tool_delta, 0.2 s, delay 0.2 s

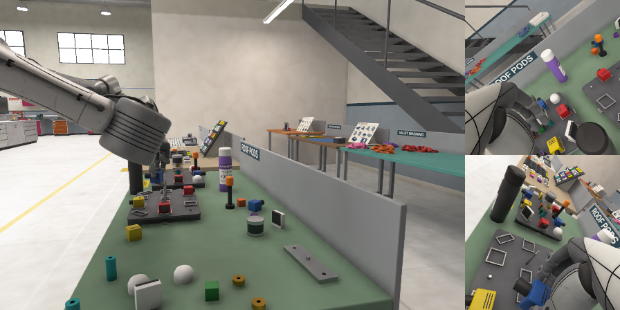R -258 204 977, 0 100 -1, 17 1 99, 29, tips 15 27 134, 26 72 135, 7 72 135, -11 46 60. L -426 91 1298, -1 100 0, -98 -1 -21, 45, tips 14 -20 134, 25 -81 136, 7 -81 135, -11 -44 71. Base. Camera 349, 0 15 99, 100 1 0

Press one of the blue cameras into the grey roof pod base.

R571560537499500471485t502526492i498488496m499488495r500499501 L500500500500500500499t500500500m500500500r500500500 B500500500
